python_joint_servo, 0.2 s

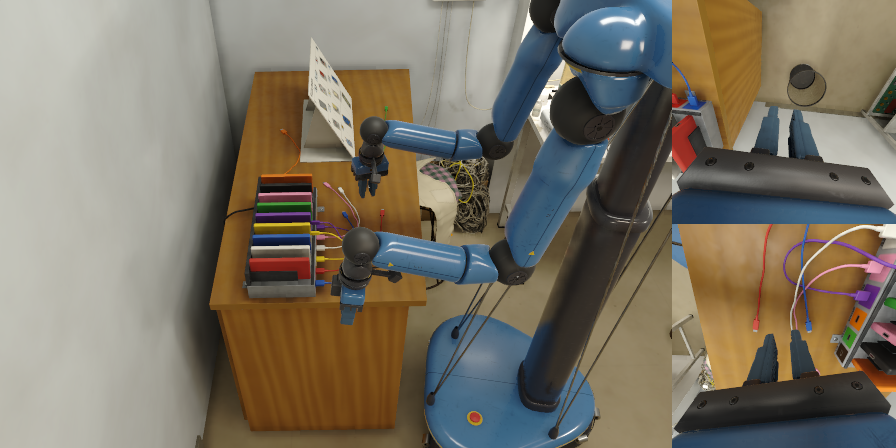R joints -7 5 96 -5 -98 69, 483 -187 873, 7 -7 -100, 89 45 3, 21. L joints 12 2 105 0 -101 -5, 465 293 905, 12 2 -99, -12 99 1, 18. Torso joints 762. Base. Camera 342 1067 1915, 13 -72 -68, -99 -17 -1
right.servo_j([-0.115, 0.095, 1.674, -0.079, -1.711, 1.208])
right.gripper.move(0.021)
left.servo_j([0.202, 0.042, 1.837, 0.005, -1.761, -0.080])
left.gripper.move(0.018)
torso.move(0.762)
base.move(0.000, 0.000, 0.000)

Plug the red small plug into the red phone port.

right.servo_j([-0.055, 0.060, 1.687, -0.076, -1.713, 1.305])
